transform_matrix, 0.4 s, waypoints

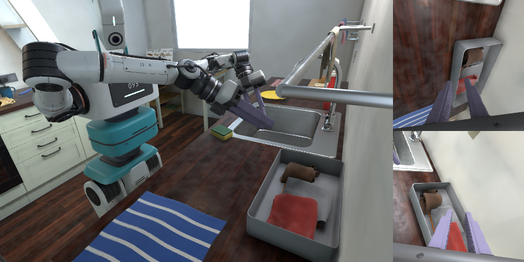R 647 18 1170, 70 42 -57, 71 -52 48, 28. L 564 216 1099, 51 -44 -74, 86 29 43, 28. Base. Camera 823 -566 1444, -52 73 -44, 83 55 -6
right matrix: 0.091 0.706 0.702 0.647 0.744 -0.517 0.423 0.018 0.662 0.484 -0.573 1.170; gripper: 0.028
left matrix: -0.030 0.857 0.514 0.564 0.852 0.291 -0.435 0.216 -0.523 0.425 -0.739 1.099; gripper: 0.028
base: 0.000 0.000 0.000

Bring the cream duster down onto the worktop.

right matrix: 0.070 0.694 0.716 0.648 0.535 -0.632 0.560 0.056 0.842 0.344 -0.416 1.203
left matrix: -0.098 0.858 0.505 0.544 0.748 0.398 -0.531 0.226 -0.657 0.325 -0.680 1.098
